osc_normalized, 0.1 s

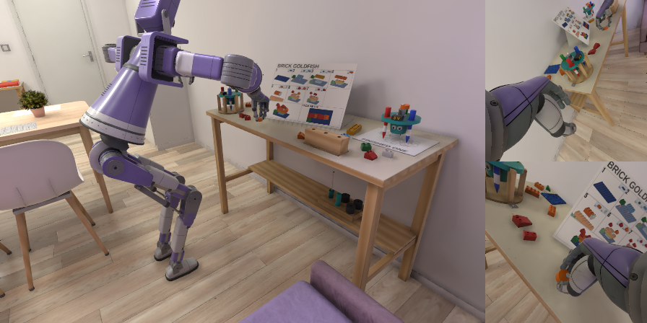R 469 -236 808, 0 0 -100, 96 28 0, 23, tips 15 26 124, 24 64 125, 6 64 125, -10 40 61. L 392 383 924, 1 0 -100, -75 66 0, 39, tips 15 -20 124, 24 -74 125, 7 -74 125, -10 -40 66. Base. Camera -316 -1212 1168, 51 75 -43, 81 -59 -6

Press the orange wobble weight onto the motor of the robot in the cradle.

[0.011, 0.053, 0.130, 0.000, 0.000, 0.000, 0.83, 0.001, 0.007, -0.001, 0.000, 0.000, 0.000, 0.000, 0.000, 0.000, 0.000, 0.003, -0.006, 0.000, 0.000, 0.000, 0.000, 0.000, 0.000, 0.18, 0.000, 0.000, 0.000, 0.000, 0.000, 0.000, 0.000, 0.000, 0.000, 0.000, 0.000, 0.000, 0.000, 0.000, 0.000]
